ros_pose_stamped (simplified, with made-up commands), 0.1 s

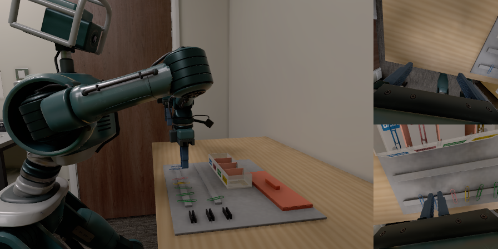R 369 -18 45, 1 0 -100, 6 -100 1, 10. L 344 282 146, 0 0 -100, 0 -100 0, 110. Base. Camera 258 -800 305, 15 98 -16, 99 -16 -2
right_pose: {position: {x: 0.3687, y: -0.0180, z: 0.0446}, orientation: {x: 1.000, y: 0.028, z: 0.005, w: 0.003}}
right_gripper: {position: 0.0103}
left_pose: {position: {x: 0.3439, y: 0.2818, z: 0.1463}, orientation: {x: 1.000, y: 0.000, z: 0.000, w: 0.000}}
left_gripper: {position: 0.1100}
base: {forward: 0.0000, left: 0.0000, turn_left: 0.000}

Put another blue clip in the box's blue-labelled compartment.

right_pose: {position: {x: 0.3935, y: -0.0088, z: 0.0836}, orientation: {x: 1.000, y: 0.019, z: 0.005, w: 0.003}}
right_gripper: {position: 0.0083}
left_pose: {position: {x: 0.3439, y: 0.2819, z: 0.1460}, orientation: {x: 1.000, y: 0.000, z: 0.000, w: 0.000}}
base: {forward: -0.0002, left: -0.0001, turn_left: 0.000}
